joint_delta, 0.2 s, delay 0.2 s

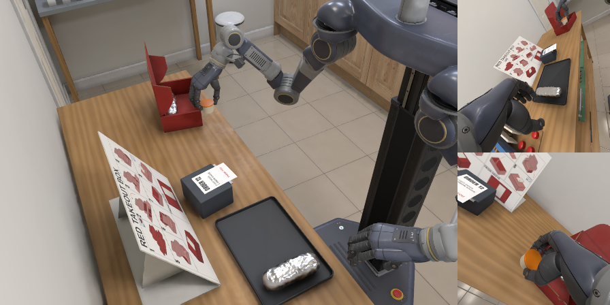R joints 73 38 -36 109 46 -101 -15, 424 -407 135, 1 0 -100, 100 6 1, 38, tips 17 20 124, 21 74 126, 3 73 126, -13 67 122, -28 69 109. L joints 99 60 -60 108 105 -92 -45, 353 344 193, 13 -16 -98, -62 76 -21, 50, tips 15 -15 125, 21 -79 125, 4 -80 125, -12 -80 122, -27 -82 109. Torso joints 586. Base. Camera 768 651 916, -27 -69 -67, -91 41 -6

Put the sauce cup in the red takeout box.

R542547545369515545415485t501514498i500491498m501494499r500500500l500500500 L499500500500499500500501t500500500i501500501m500501500r500500500l500499500 B500500500
